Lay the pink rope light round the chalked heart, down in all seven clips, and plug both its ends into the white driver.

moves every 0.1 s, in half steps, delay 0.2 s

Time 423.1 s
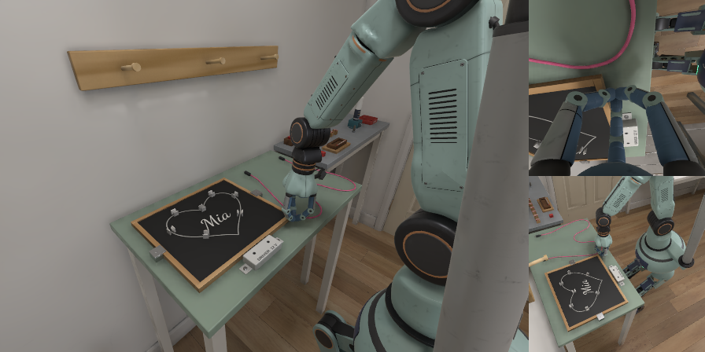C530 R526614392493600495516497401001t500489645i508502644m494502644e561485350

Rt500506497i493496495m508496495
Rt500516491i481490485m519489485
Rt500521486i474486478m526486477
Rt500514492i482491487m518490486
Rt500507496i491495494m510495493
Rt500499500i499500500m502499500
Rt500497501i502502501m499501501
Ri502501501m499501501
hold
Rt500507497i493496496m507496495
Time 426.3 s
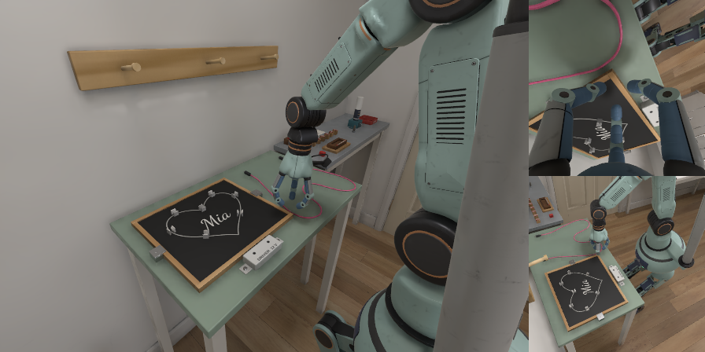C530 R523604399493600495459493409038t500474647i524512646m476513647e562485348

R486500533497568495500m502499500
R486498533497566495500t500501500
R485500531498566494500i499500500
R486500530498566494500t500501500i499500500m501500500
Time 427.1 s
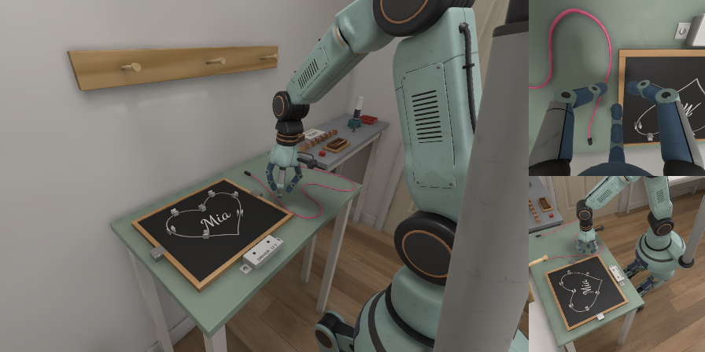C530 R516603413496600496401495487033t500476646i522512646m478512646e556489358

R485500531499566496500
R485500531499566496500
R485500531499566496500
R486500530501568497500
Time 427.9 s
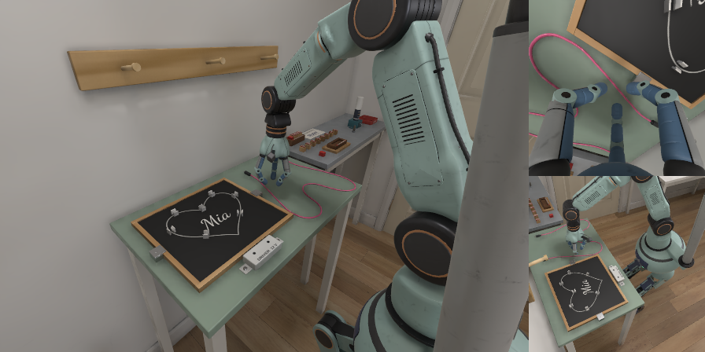C530 R510602426497600498432500573033t500476646i521512646m479512646e550494366

R486498530501566497500
R485500531502566499500
R485500531502568499500
R485500531502568499500
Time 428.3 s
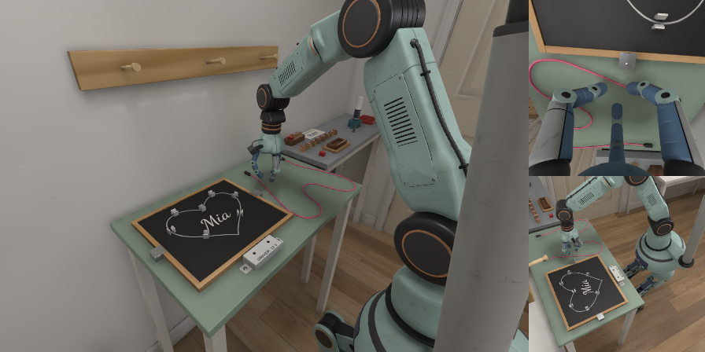C530 R507602434498600499481501598033t500476646i521512646m479512646e548497371

R485498531502568499500
R486500533502566499500
R486500533502568499500
R484504537502568499500
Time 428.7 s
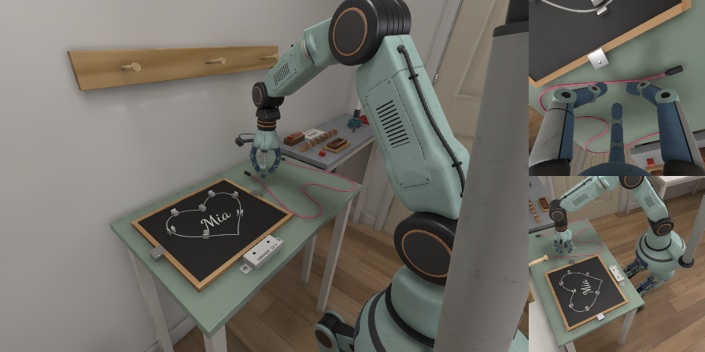C530 R504602440498600500525500597033t500476646i521512646m479512646e545501375

R480510542503566501500
R475530557503552501500
R467550574504536502500
R475542557504518502500
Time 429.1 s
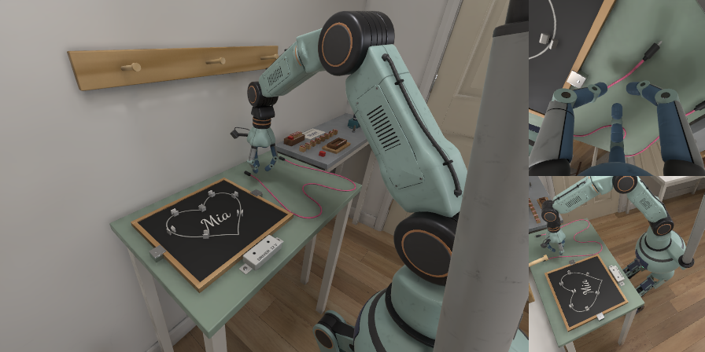C530 R499604450498600502566500575033t500476646i521512646m479512646e542508382

R488518522
R498500501
hold
R500502500500500500500t500503500i498499500m503498500
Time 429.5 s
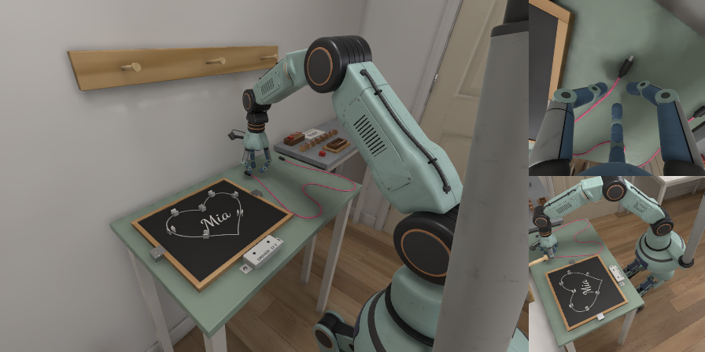C530 R496610457497600503572499569033t500476646i521512646m479512646e539514388

R502512496498506497500t500506498i493496497m507495497
R506526491495512496500t500502500i499500500m501499500
R506536491495510496500t500508497i490495496m510494496
R506536494496506498500t500500502i501501502m499501502
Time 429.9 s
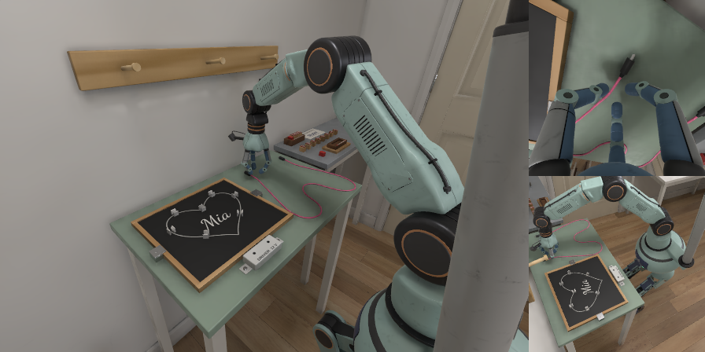C530 R497612456499600502575500566023t500480645i517510645m483509645e538515388

R502528496t500507497i492495496m509495496
R502520499t500497502i503502502m496503502
R502514499
R503512501t500494503i505503503
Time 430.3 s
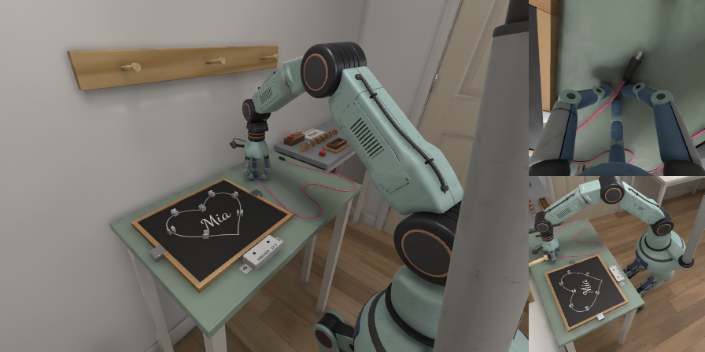C530 R497618455500600500577500564014t500484644i513508644m487507644e537518390

Rt500493504i505503503m495503503
Rt500493504i505503503m494503503
Rt500497503i502501503m498501503
R502516499t500501502i499500502m501499502
Rt500502501i498499501m502499501
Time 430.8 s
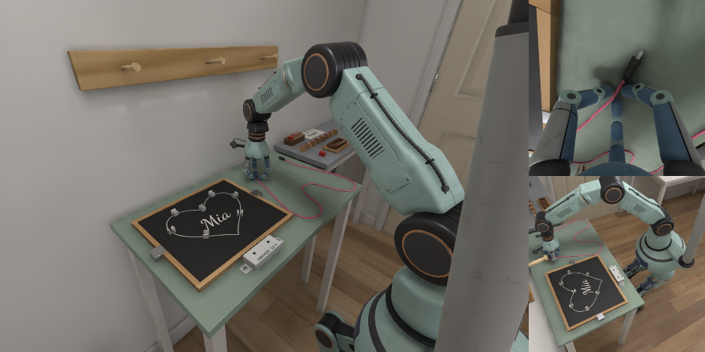C530 R497617455499600500577500564018t500483645i515508645m485509645e537517390

Rt500504501i497499501m503498501
R502520499t500505500i496498500m504498500
Ri496498500m504497500
Rt500505500i496497500m504497500
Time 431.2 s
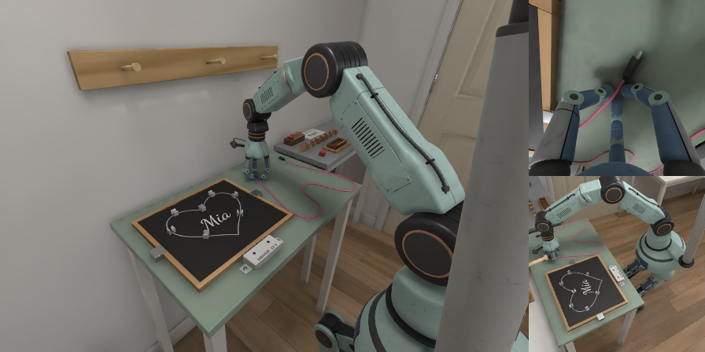C530 R497617455499600500577500564014t500485647i513508646m487508647e537517389

Rt500505500i496497500m504497500
R504520502t500505500m504497500
Rt500506500i496497500m504497500
Ri495497500m505497500
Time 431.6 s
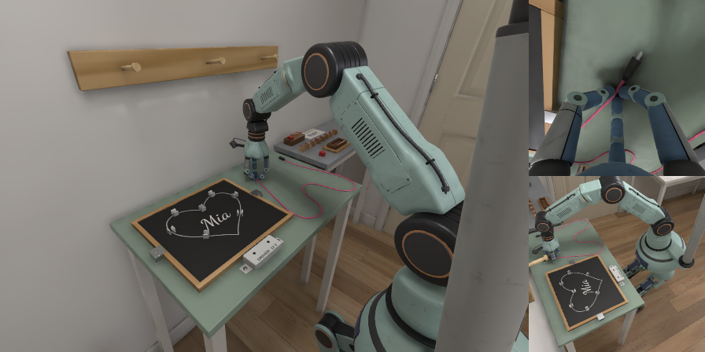C530 R497617455499600500577501564006t500488647i509506647m491506647e537517389

Rt500507499m505496499
Rt500509499i494496499m507496499
Rt500504498i493496498m508496498
Rt500509496i492495496m508495496
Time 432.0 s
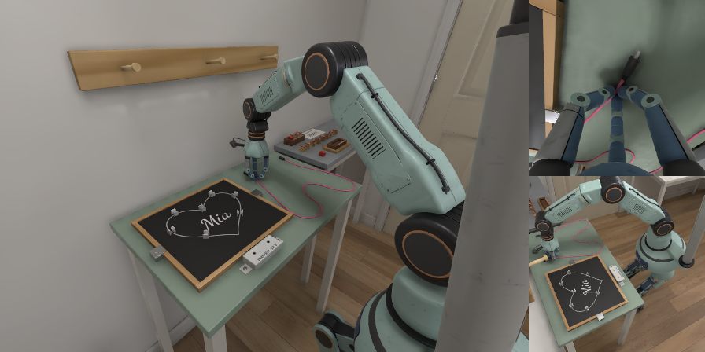C530 R497617455499600500577501564004t500488649i508505648m492505648e537517389

Rt500520490i479488486m521488486
Rt500529483i469483475m531483475
Rt500532479i466481469m534480469
Rm533480469
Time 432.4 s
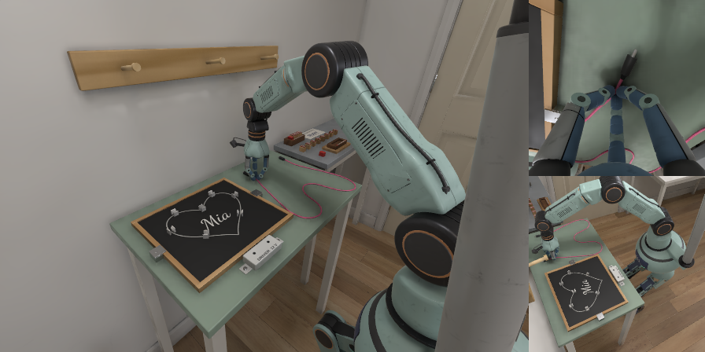C530 R497617455499600500577501564001t500489649i507504648m495504648e537517389

Rm530480471
Rt500530480
hold
hold
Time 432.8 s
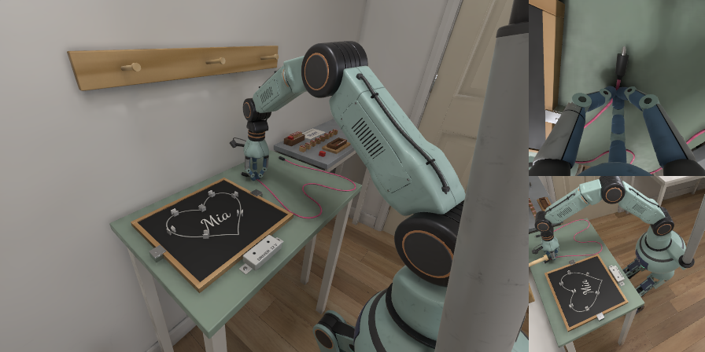C530 R497617455499600500577501564000t500490648i506504648m497504647e537517389

R504508502
R504494502
R504480502
R501470502
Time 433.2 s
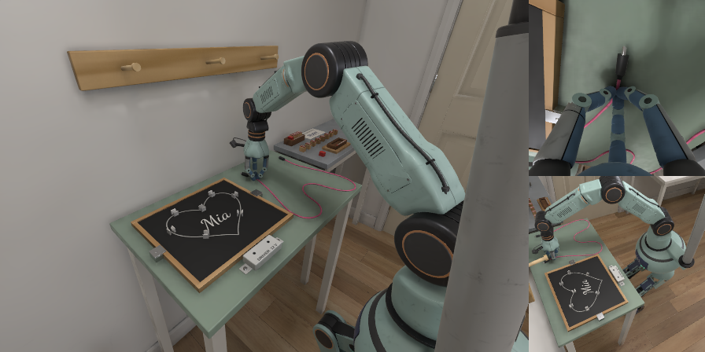C530 R497616455500600500577501564000t500490648i506504648m497504647e538517389

R500480500
hold
hold
R490498488500472500500
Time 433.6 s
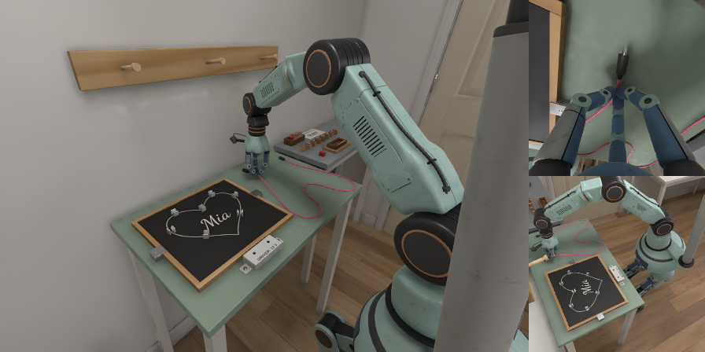C530 R498612455500600500577500564000t500490648i506504648m497504647e538515388

R479498478500444500500
R474498474498434501500
R474498474499430503500
R468498476498430504500
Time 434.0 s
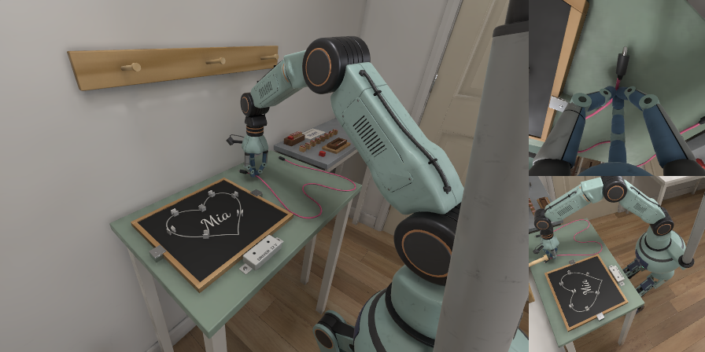C530 R495612452500600500557500582000t500490648i506504648m497504647e537515386

R457498478495434508500
R442502481493434512500
R434502483493436514500
R429504479494442516500
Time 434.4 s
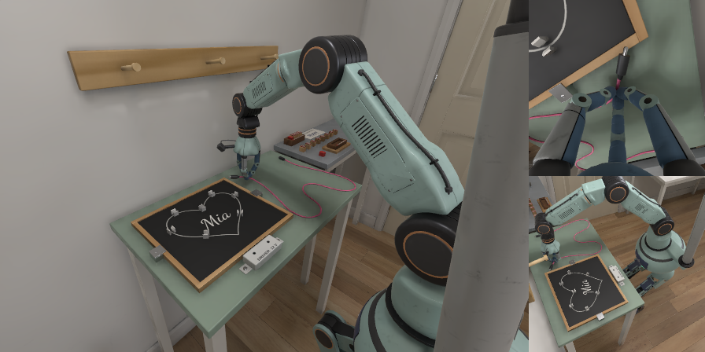C530 R486612447497600498509503600000t500490648i506504648m497504647e534516385

R430504474494452516500
R434504464491464515500
R438502457490472514500
R442504452490480511500
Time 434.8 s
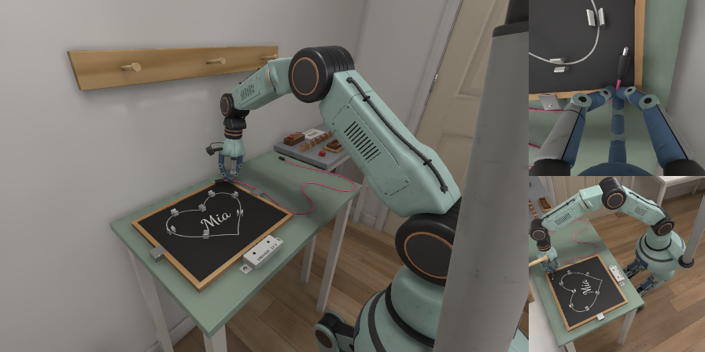C530 R471612442488599490468506595000t500490648i506504648m497504647e529521386

R445502448494484509500
R446502447494488506500
R448502446495490503500
R450502445498490501500
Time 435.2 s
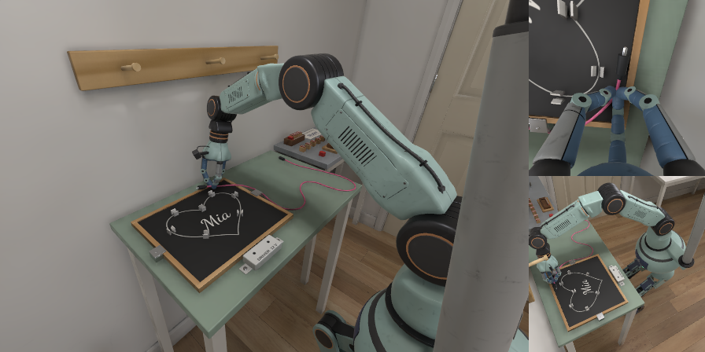C530 R457613429483597482453509588000t500490648i506504648m497504647e524523384

R450500445498490501500
R448500443498490501500
R450500442500490500500
R450500442501488502500
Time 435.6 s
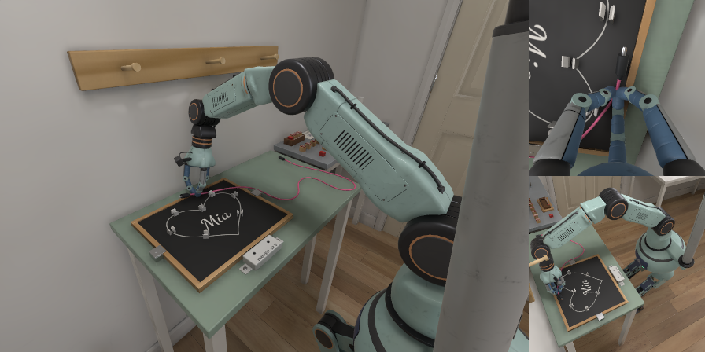C530 R446613417484597479446510584000t500490648i506504648m497504647e519525379

R450500442501484502500
R452502438502472503500
R457500437503458505500
R463502440504446507500
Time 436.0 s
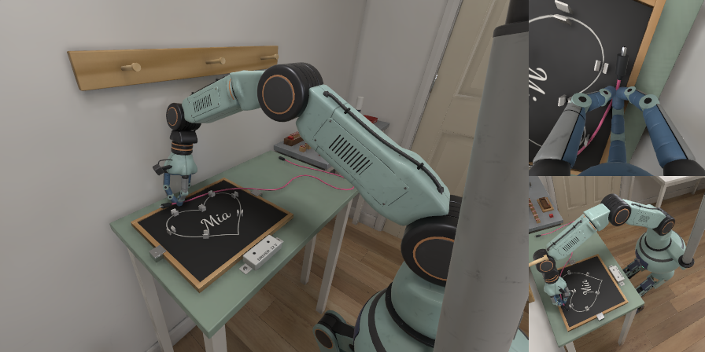C530 R435613404486597478435508576000t500490648i506504648m497504647e513527374

R471502445505436508500
R479500449504434507500
R486500449505432504500
R494502451503432501500
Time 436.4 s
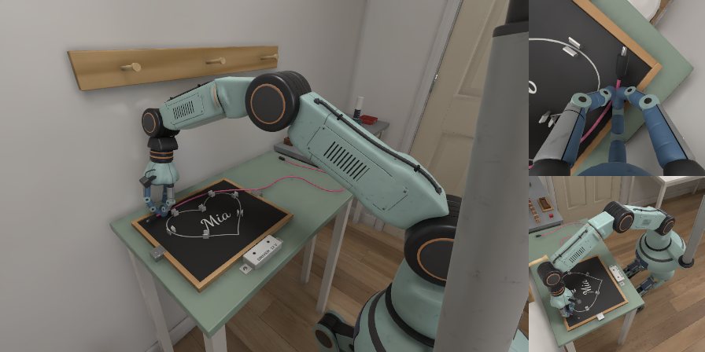C530 R429613393491597478411502546000t500490648i506504648m497504647e508530368

R503500453501432497500
R509500456498432494500
R517502456499432491500
R525500458498434489500
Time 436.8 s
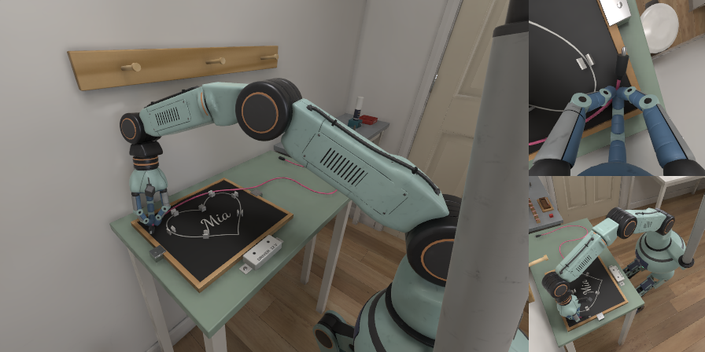C530 R429613382503598478400502496000t500490648i506504648m497504647e504533363

R533498459495434489500
R543500460496432491500
R550500463497432492500
R556498468498438497500
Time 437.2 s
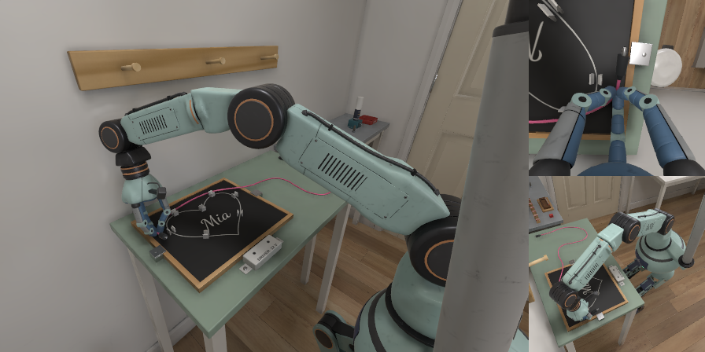C530 R437613372522596484419509443000t500490648i506504648m497504647e503531358

R562498474499444498500
R567498482500450500500
R571498487500458500500
R572498494498464501500
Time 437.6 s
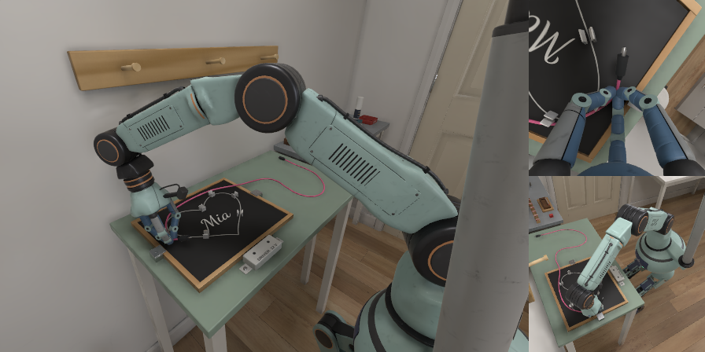C530 R448613367528596494447510416000t500490648i506504648m497504647e509519353

R574498497499470503500
R578498502498472504500
R578496509499474506500
R576496517497476507500
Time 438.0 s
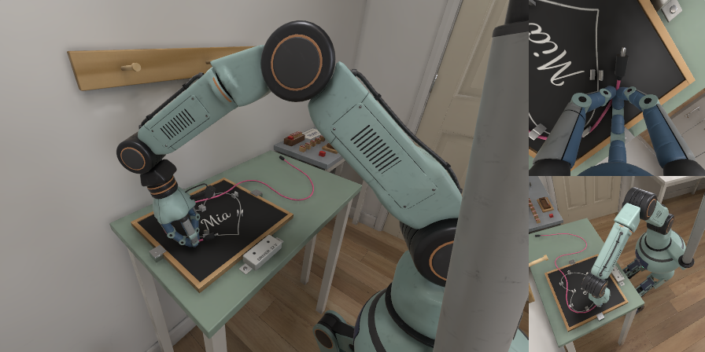C530 R466613366526597501472509404000t500490648i506504648m497504647e520507351

R572496522497478509500
R572498530497478509500
R573496531497480509500
R572496530496484512500
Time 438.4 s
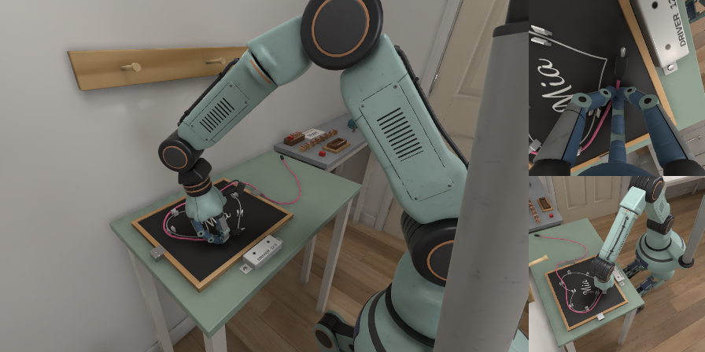C530 R482613371519598503489505401000t500490648i506504648m497504647e534497352

R573496529494488513500
R575494527492492513500
R574494526490496514500
R573494524491498515500
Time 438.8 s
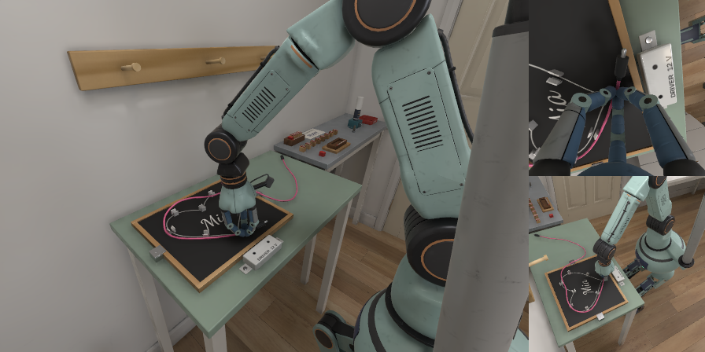C530 R498612378509600500499500400000t500490648i506504648m497504647e548490351

R574496521494500516500
R574496521498502516500
R574502521503502515500
R566520521504494509500
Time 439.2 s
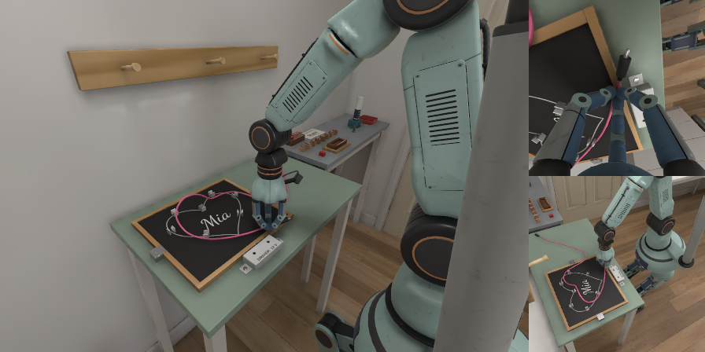C530 R512612382497600496500496400000t500490648i506504648m497504647e560485348

R556534521502488503500
R532526513500490500500
hold
hold
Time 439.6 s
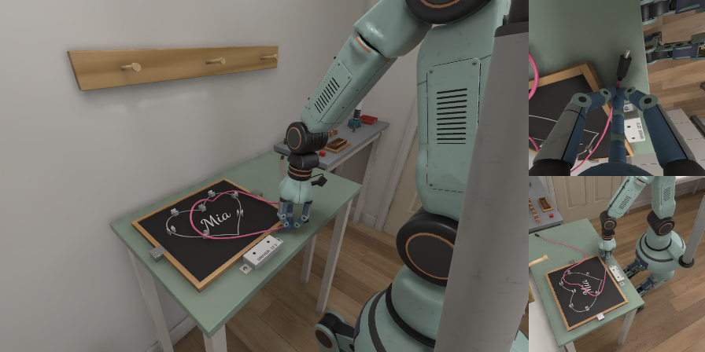C530 R525616387491600497504497400000t500490648i506504648m497504647e561485348

hold
hold
hold
Rt500526484i472483476m526483476
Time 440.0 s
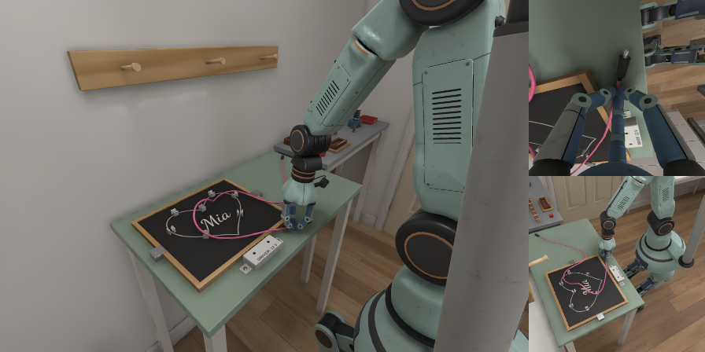C530 R525617387491600497505497400000t500490648i506504648m497504647e561485348

Rt500509492i489493489m509493489
R500498500t500491498i509504498m489504498
Rt500486499i515508500m483508500
Rt500485500i516509501m480509502
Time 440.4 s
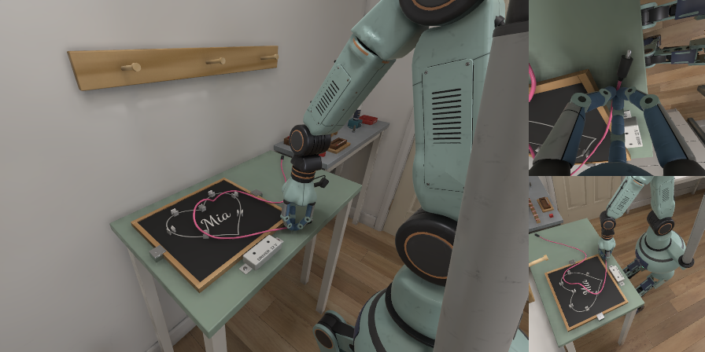C530 R525617387492600497505497400002t500488647i508505646m496505645e561485348

Rt500491500i511506501m487507502
Rt500497500i504502500m495502500
R500498500t500501500
R500480500i499500500m501499500
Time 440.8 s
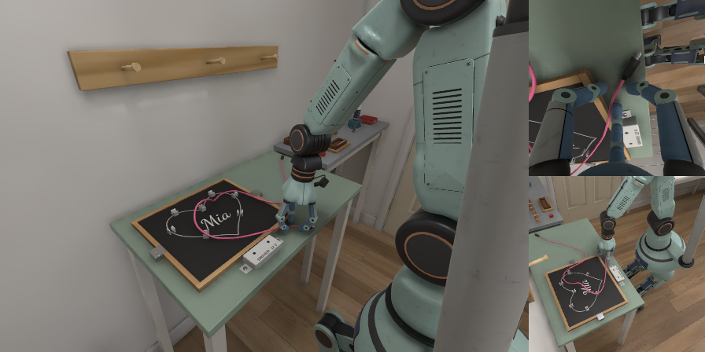C530 R525616387492600497505497400034t500475646i522512647m478513647e561485348

R498460501
R494442502
R489436502
R492456503
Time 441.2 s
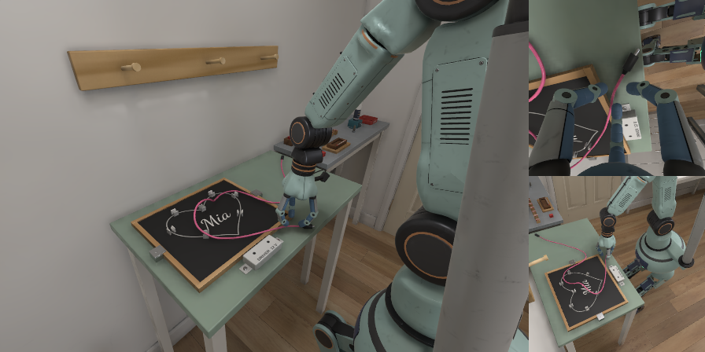C530 R525609387491600497505497400032t500476646i521512646m479512647e566483343

hold
hold
hold
R478496503497534509500m501500500
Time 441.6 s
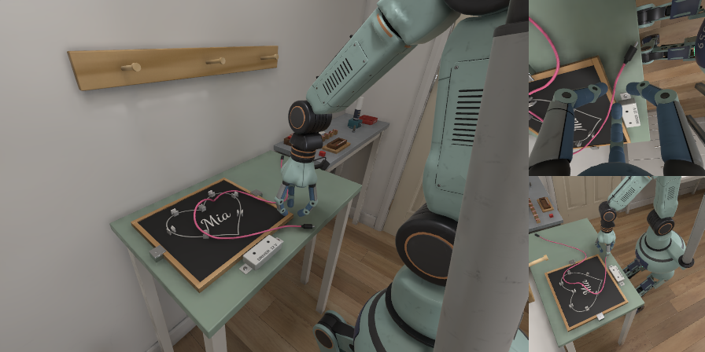C530 R524603387492600497505497400032t500476646i521512646m479512647e568482340

R457492504490566518500t500504499i495497498m505497498
R449490507484578520500t500501500i500499500m501500500
R449490507483578521500t500505499i494496498m506497498
R447490506481578519500t500499501i501501501m498501501
